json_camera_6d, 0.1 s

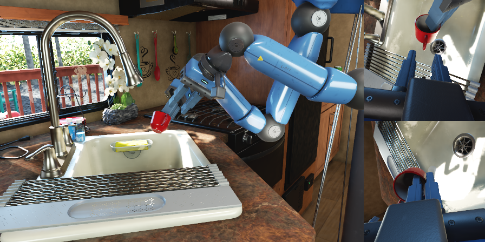R -53 -1 861, -52 80 -32, 23 49 84, 8. L -7 -43 767, -57 62 54, 82 44 36, 28. Camera 339, -2 -97 -25
{"right": {"position": [-0.053, -0.001, 0.861], "rotation": [-0.825, -0.360, 0.436, 0.233, 0.487, 0.842], "gripper": 0.008}, "left": {"position": [-0.007, -0.043, 0.767], "rotation": [0.014, -0.652, 0.758, 0.819, 0.442, 0.365], "gripper": 0.028}}

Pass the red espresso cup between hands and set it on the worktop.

{"right": {"position": [-0.053, -0.001, 0.861], "rotation": [-0.824, -0.359, 0.438, 0.234, 0.488, 0.841], "gripper": 0.000}, "left": {"position": [-0.019, -0.033, 0.774], "rotation": [0.019, -0.664, 0.748, 0.836, 0.421, 0.353], "gripper": 0.028}}
